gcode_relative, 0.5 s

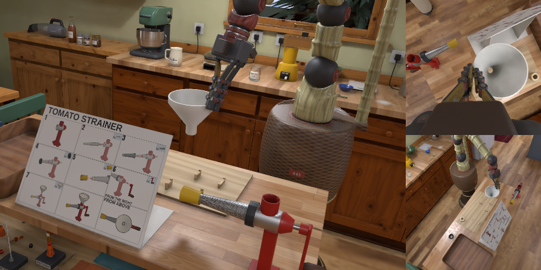R 639 -230 345, 30 -16 -94, -41 -91 2, 3. Base. Camera 1520 72 641, -87 -31 -39, -37 92 9

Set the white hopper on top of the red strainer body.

G91 G1 X70.9 Y124.6 Z10.3 A-1.0 B-0.5 C10.8 S0.0
